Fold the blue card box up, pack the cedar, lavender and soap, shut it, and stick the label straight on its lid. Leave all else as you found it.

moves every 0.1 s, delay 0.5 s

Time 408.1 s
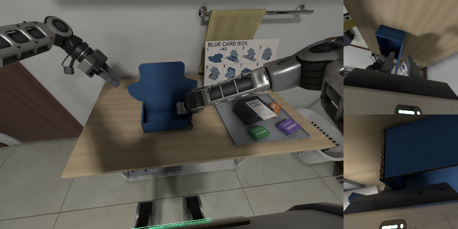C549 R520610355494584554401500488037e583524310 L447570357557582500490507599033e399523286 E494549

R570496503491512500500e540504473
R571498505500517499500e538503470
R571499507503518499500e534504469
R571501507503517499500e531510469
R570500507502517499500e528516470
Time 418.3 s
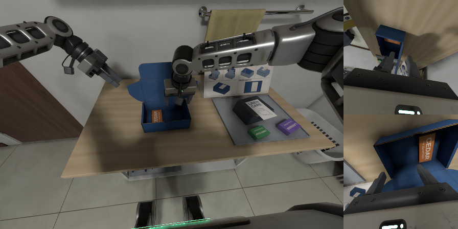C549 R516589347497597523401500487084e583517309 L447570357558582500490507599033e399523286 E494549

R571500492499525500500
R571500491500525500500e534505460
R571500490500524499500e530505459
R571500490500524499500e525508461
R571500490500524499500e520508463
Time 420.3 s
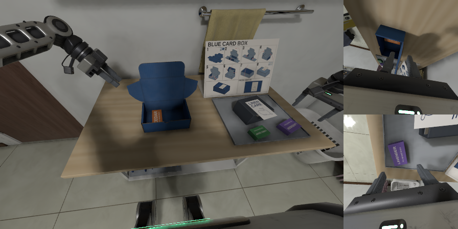C549 R642588334515599507455500590084e630527258 L447569357557582500490507599033e399523286 E494549

R500550497
R500528499
R500510499500500500497
hold
R500500500500500500497
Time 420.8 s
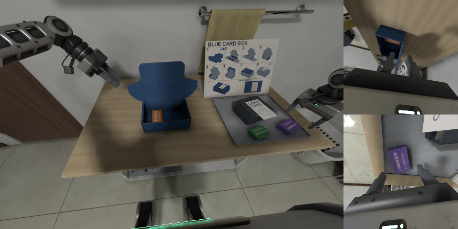C549 R642603332516599507456501590084e630528259 L447569357557582500490507599033e399523286 E494549

R500500500500500500497
R500499500501500500497
R500499500500500500497
R500500501500500500497
R500500501500499500497
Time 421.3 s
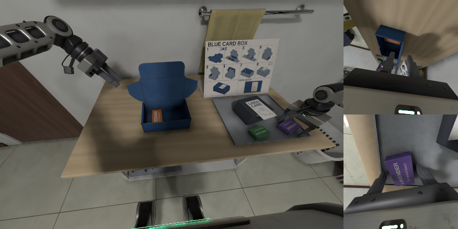C549 R642613332516598507456501590079e629530262 L447569357557582500490507599033e399523286 E494549

R500500500500500500497
R500500500500500500497
R500500500500500500497
R500500500500500500497
R500500500500500500497
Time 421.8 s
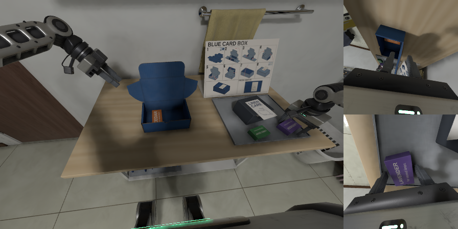C549 R642613332516598507456500590072e629530262 L447569357557582500490507599033e399523286 E494549

R500500500500500500497
R500500500500500500497
R500500500500500500497
R500500500500500500497
R500500500500500500497
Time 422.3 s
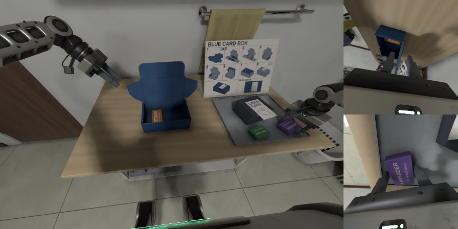C549 R642613332516598507456500590064e629530262 L447569357557582500490507599033e399523286 E494549

R500500500500500500497
R500500500500500500497
R500500500500500500497
hold
R500495500500499500497
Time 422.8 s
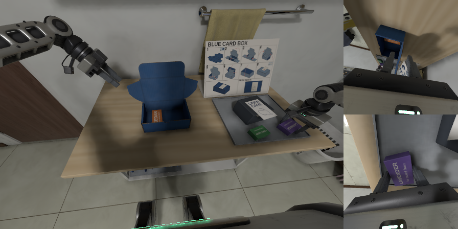C549 R642613332516598507456500590057e629530262 L447569357557582500490507599033e399523286 E494549

R500470500500497500500
R499442500500494500497
R495430501500491500500
R487435502500489500500
R465459506500484500497
R442484509499479500500
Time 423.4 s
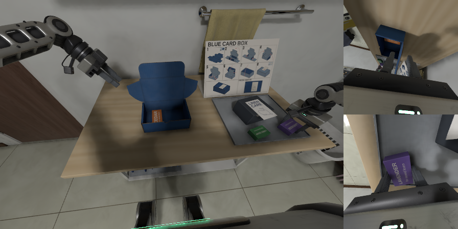C549 R642608332516598508454500589054e629529260 L447569357557582500490507599033e399523286 E494549

R429499511499477500500e495493517
R427504512499478500500e493490522
R428505511500478500500e490488528
R428505511500477501500e488492533
R428504511500477501500e485491535
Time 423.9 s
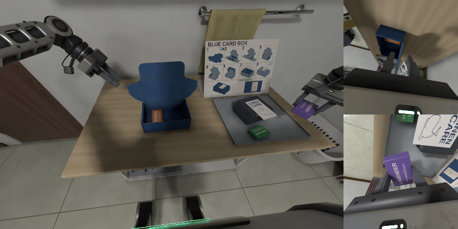C549 R627582334513598512433500574054e630527256 L447569357557582500490507599033e399523286 E494549

R428506511500478501500e479491541
R428505512500478501500e475490542
R428505511500478501500
R428505511500478500500
R428505511500478500500
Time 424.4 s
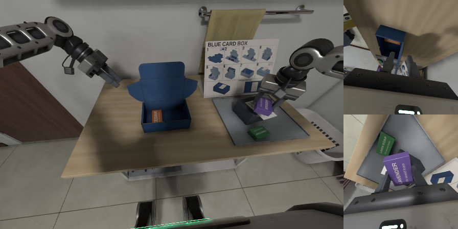C549 R589585340507598516409501540054e625523272 L447570357557582500490507599033e399523286 E494549

R428505510500481501500e454497540
R429505508500486501500e451499536
R429506507501492501500e446502533
R429507505e443502528
R435506504
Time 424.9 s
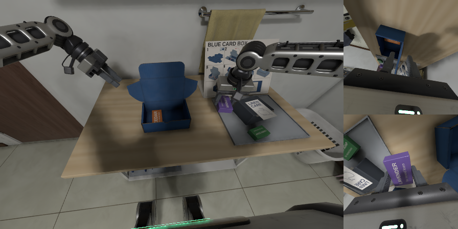C549 R554588345502599517400501505054e612519291 L447570357557582500490507599033e399523286 E494549

R445505503
R468503502
R489501501
hold
R501499500500500500500
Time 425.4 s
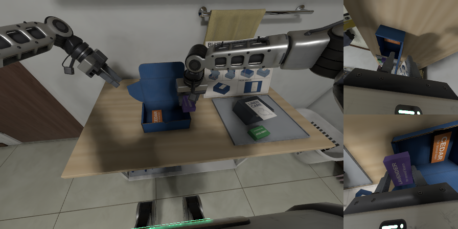C549 R516591349498599517401500487054e584519309 L447570357557582500490507599033e399523286 E494549

R501500500
R501504500
R500526501
R500548501e494523502
R500554499e492526502 Le500500500
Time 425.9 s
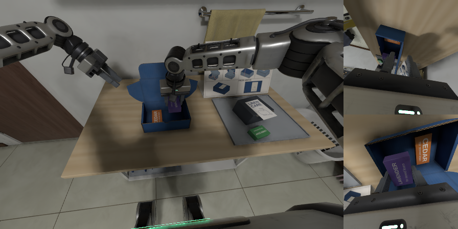C549 R504592349498599517401500487054e571521313 L447570357557582500490507599033e399523286 E494549

R500543500e492523501
R500524500
R500508500500500500511
hold
hold
hold
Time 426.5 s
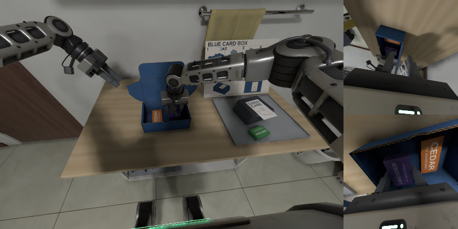C549 R504610349498599517401500487054e567531314 L447569357557582500490507599033e399522286 E494549

R500494500
R500469500
R503443501500500500539
R518439500e525464494
R536452498
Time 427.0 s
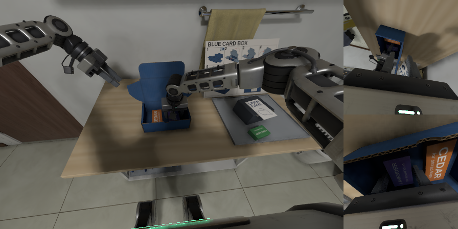C549 R504614349498599517401500487065e567533314 L447569357557582500490507599033e399522286 E494549

R555473497
R568490495500500500500
R574498492501499500500e563498467
R573499487501497500500e561500460
R571499481502495500500e559504452
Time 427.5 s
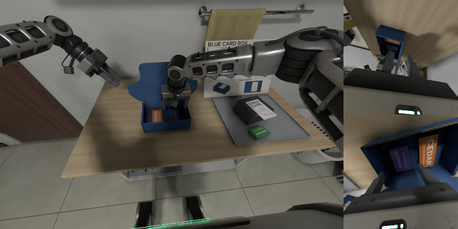C549 R509593349498598517401500487104e577520312 L447570357558582500490507599033e400523286 E494549

R570500478503493501500e555507444
R569500476504493501500
R569500475504493500500
R569500474504493500500
R568500475504493501500
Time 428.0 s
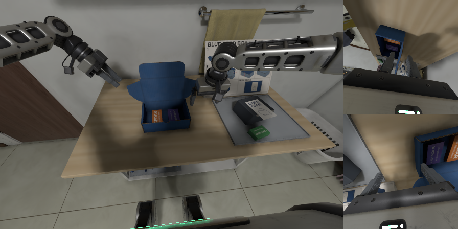C549 R542588346497598519401500485104e603519298 L447570357558582500490507599033e399523286 E494549

R564500477503493501500
R556500480503494500500
R534501488
R512500496
R501500500
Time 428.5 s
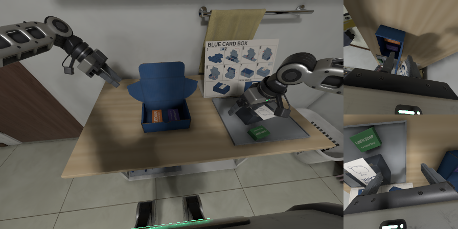C549 R582588332492596526404499471104e630528256 L447570357558582500490507599033e399523286 E494549

R500500500500500500500
hold
hold
R500528501
R500555501
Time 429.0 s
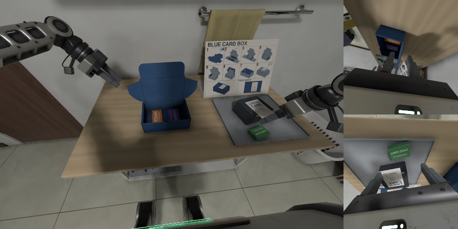C549 R601588325489595529407500464104e632531241 L447570357557582500490507599033e399523286 E494549

R500561499
R500550499
R500530499
R500511499500500500497
hold
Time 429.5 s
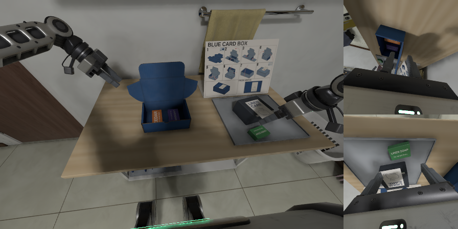C549 R601596325489595529407500464104e632531244 L447570357557582500490507599033e399523286 E494549

R500499500500500500497
hold
R500500500500500500497
hold
R500500500500500500497
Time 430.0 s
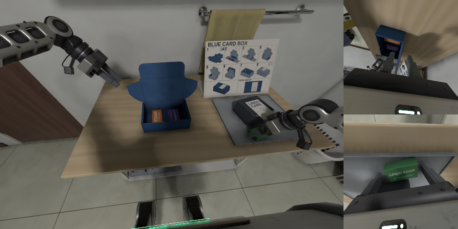C549 R601613325489595529407500464101e631530248 L447570357557582500490507599033e399523286 E494549

hold
R500500500500500500497
hold
R500500500500500500497
hold
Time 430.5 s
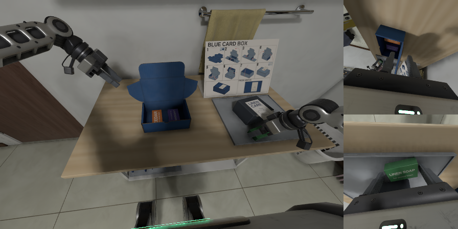C549 R601613325489595529407500464092e631530248 L447570357557582500490507599033e399523286 E494549

R500500500500500500497
hold
R501500500500500500497
hold
R500500500500501500497
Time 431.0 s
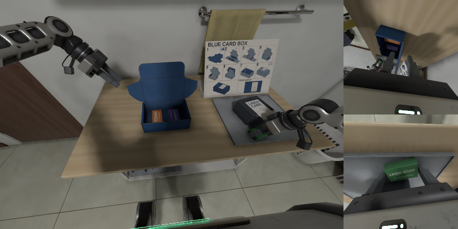C549 R601613325489595529407500464086e631530248 L447570357557582500490507599033e399523286 E494549

hold
R500500500500500500497
hold
R500500500500500500497
hold
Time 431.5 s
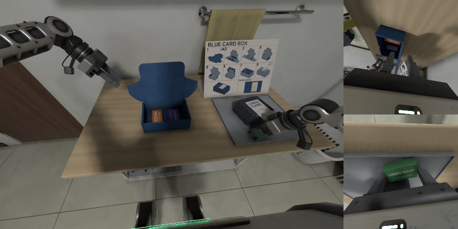C549 R601613325489595529407500464077e632530248 L447570357557582500490507599033e399523286 E494549

R500496500
R500471500e500502487
R499443501500501500500e500505481
R496429502500502500500
R489434504500502500500
R468460511500504500500
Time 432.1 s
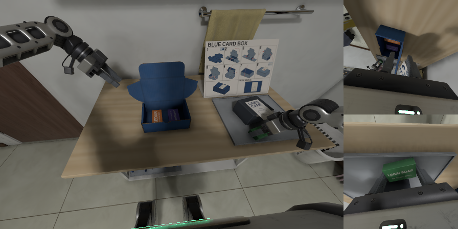C549 R601613325489595529406500465075e632530248 L447570357557582500490507599033e399523286 E494549

R446486520500506500500
R434501525499506500500
R432506525500506500500
R433508524500506500500e473482567
R433508523500506500500e465484566
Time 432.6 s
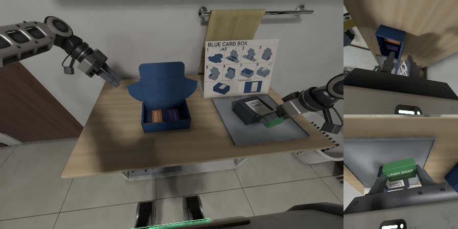C549 R598584326490595530405500468074e632530246 L447570357557582500490507599033e399523286 E494549

R433506524501506500500e458488562
R432507521500506501500e451492557
R431507517500505501500e447495550
R430506512e444498543
R429505506501501500500
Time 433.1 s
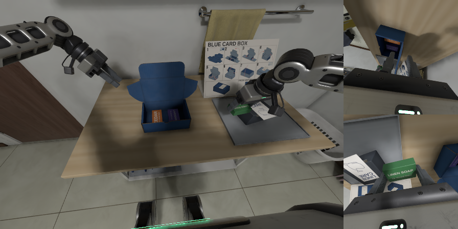C549 R564586339494595529402500479074e620521281 L447570357557582500490507599033e399522286 E494549

R429504501
R429504499
R430504499e437504517
R435504499e439505511
R445503499e448505505
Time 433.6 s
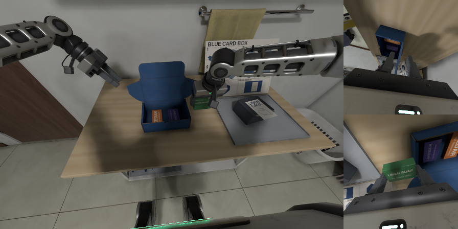C549 R531589347496595530401500487074e597519303 L447569357557582500490507599033e399522286 E494549

R468501500
hold
R501499501
hold
R500503500500500501490
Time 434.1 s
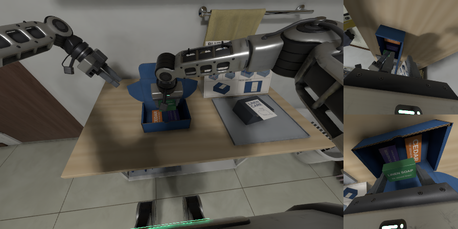C549 R491592347497595530401501487074e558523315 L447570357557582500490507599033e399523286 E494549

R500519501500500500490
R501536501500500500490
R500540500
R501531500
R500517499e495508500
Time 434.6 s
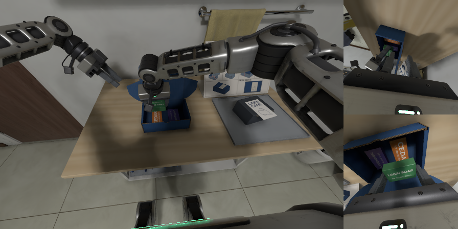C549 R485592347496595531401500487074e556523315 L447569357557582500490507599033e399522286 E494549

R500506499500500500511e497499500
Re499497500
hold
hold
R500495500
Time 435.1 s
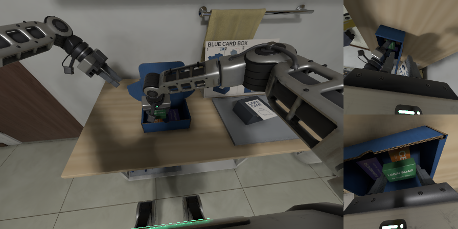C549 R485607347496595530401500487074e554532315 L447570357557582500490507599033e399522286 E494549

R501468501
R507443501500498500460
R528444502502487502460
R551462503503476504460e574477489
R566476504504469506481
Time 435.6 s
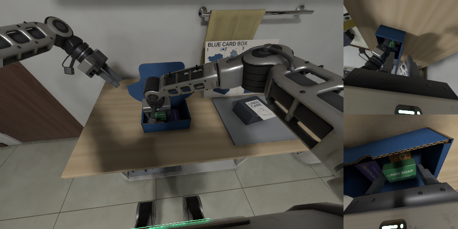C549 R485609347496595530401500487085e554532315 L447570357557582500490507599033e399523286 E494549

R568482503504467505500
R562484506504467505500
R554485510504468505500
R543486514504468505500
R529487518504467505500
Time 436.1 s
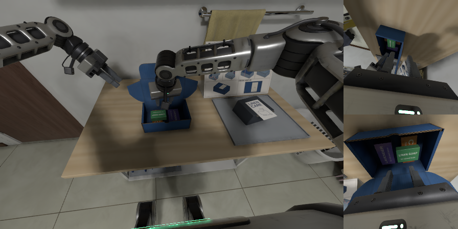C549 R500586348485594531407497464033e581519310 L447570357558582500490507599033e399523286 E494549

R520488521504465506500e504519498
R517489522505465506500e493525506 Le500501500
R516489523505465505500e484522512
R514488524505465505500
R511490520504470505500
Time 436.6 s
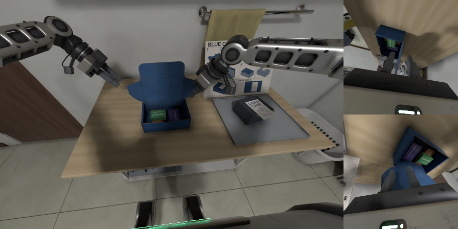C549 R527579352461589523439494421033e606523297 L447569357557582500490507599033e399523286 E494549

R506495510503484503500
R502498503
hold
hold
R489516503 L512516504503499500500
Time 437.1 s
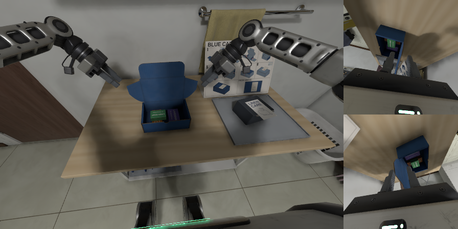C549 R536572364444583498498497400033e600532301 L447570357557582500490507599033e399523286 E494549

R478530505499500499500 L523532506506498501500
R474536503 L527539506505498501500
R479530500 L522532504502499500500e508510507
R488518498 L514519501e507505505
R495506498500503500467 L505506499500497500467
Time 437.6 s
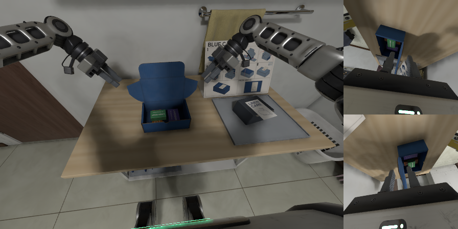C549 R538571367443582493512500401033e595533304 L447570357557582501490506599033e399524286 E494549

R499500495500516500500 L501501495500484500500
R501500490501529500500e537495479 L502499490500471501500e476484478
R500499487501533500500 L504499488500466501500e480475481
R498499488500532500500 L505499489500468500500e489473487
R497499490499530499500 L505500491500471500500e497471492
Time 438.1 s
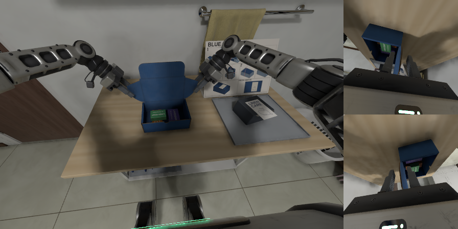C549 R528585367443582491513498401033e589539307 L458585359557582506488501599033e402529288 E494549

R496500491499528500500 L506499492499472500500e505472499
R496500491499526500500 L507499493499473501500e509477503
R495500492499526499500e500503499 L507500494499474500500e508491505
R494501492499526499500e496514502 L508501494499474500500e505506507
R491501493499531499500e488522507 L510501496499469501500e509518513
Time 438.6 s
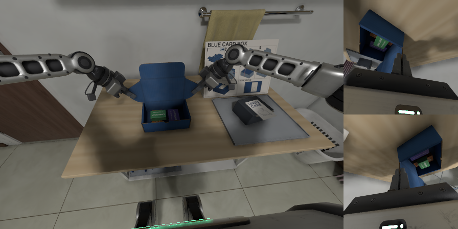C549 R527585362447582521463500407002e605535297 L460585354546582534441500581002e394517280 E494549

R488500494500537500500e478522514 L512500497500463501500e517518520
R486500495500541500500 L514500499501459501500
R485500496500543500500 L516500500501457500500
R490504494508531501500 L512504497508468500500
R497508491518513503500 L505508492519486502500e517510511
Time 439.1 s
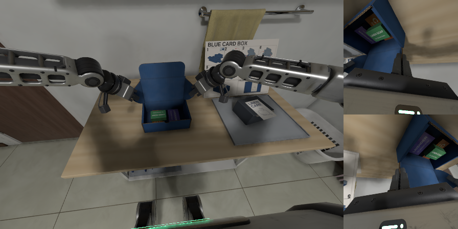C549 R524585357464583543423499436002e604539297 L465585350525583551410501543002e397515283 E494549

R501512488525502503500 L501512488525498503500e510513506
R502513489526500503500 L501514489526500504500
R501514492526501503500 L500515491527500504500
R501515493526500503500 L500515492526500504516
R503511494519495499500e507513490 L499511492518502504500
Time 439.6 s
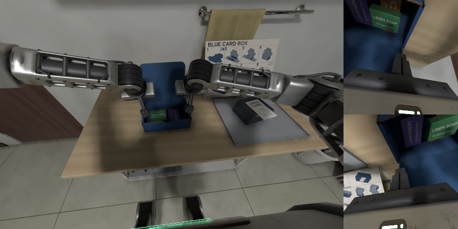C549 R518585355497580560400500494002e590545305 L471586349489580559402500481002e412519294 E494549

R505505497508489494500e515494494 L499504493508506505500
R504501500501490494500 L499499481501507505500e489506495
L500498462499506505500e490510495
L493493465494514508500e480484491
R500500500500500500500 L483485485487525515500e455449477
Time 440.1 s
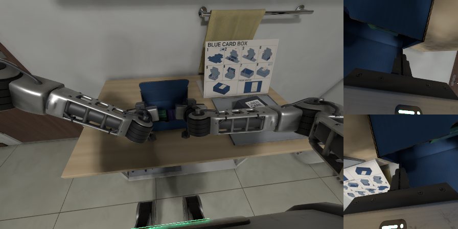C549 R518593349493539592400496494002e594559298 L472593344484539591402504481018e420534298 E494549

L477480498483531519540e438441457
L481478501482530518540e444451448
L486476503483527517533e461459452
L490476504483525516500e481460463
L495477505485520513500e500456478
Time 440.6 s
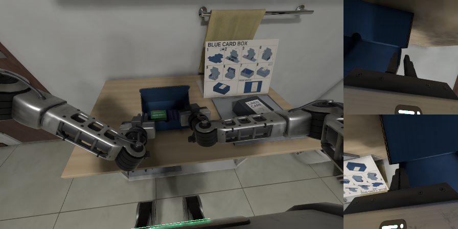C549 R519594349486536592401503484002e597556297 L470591331498540591400492502018e408526293 E494549

L499479506487516511500
L500481507489513512500
L499480508489512512500e528460497
L499480508489512511500e518477498
L501479509487514512500e510495505
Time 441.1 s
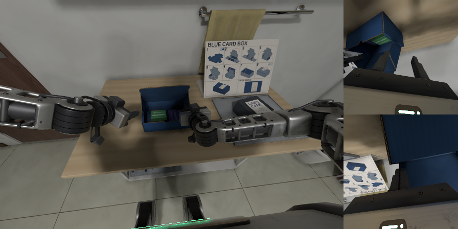C549 R520593349486536592401503483002e598556297 L461579332522570568421472555060e391502271 E494549

L504478510484517516500e509509517
L507478510481520518500e518510526
L514479512482520517500e534503531
L534484519486517513500e553501537
L553491524489513510500e567507539
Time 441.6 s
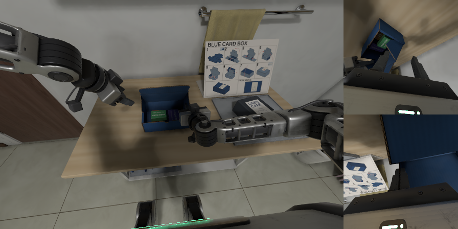C549 R520593349486536592401503483002e597556297 L461569336520584549441471575060e401485270 E494549

L561500525492510507500e571514536
L553505520495507505500e562517526
L529504512498504503500
L508501505
hold
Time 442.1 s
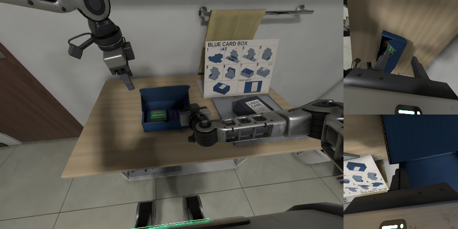C549 R520593349486536592401503484002e598556297 L468558343505598518476484596060e416488283 E494549

hold
L500509494
L501517486
L501520483
L502518485500500500504
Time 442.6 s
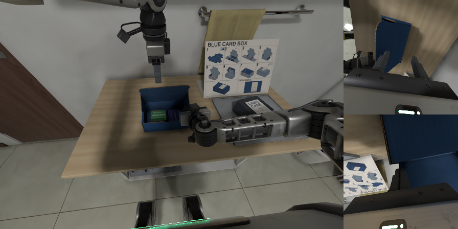C549 R520593349486536592401503484002e597556297 L489559351498600508488492599060e441494295 E494549

L501521488501500500500
L501525492500500500524e499504502
L500530499493500499500e505518509
L500532501486500499480e510530514
L499527502492500500500e507522510
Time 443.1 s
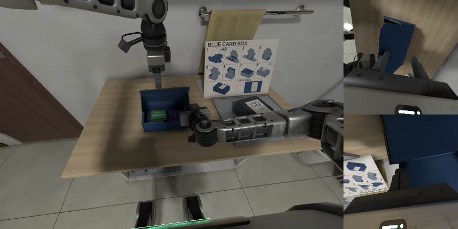C549 R520594349486536592401503483002e597556297 L489564347499600509488491599060e438494294 E494549

L499519502503500501477e500505502
L499514500509501501500e497495498
R499500499500500500513 L499510503511500501493
R500499498 L499507504512500501500
R501499493 L499506505513500502490
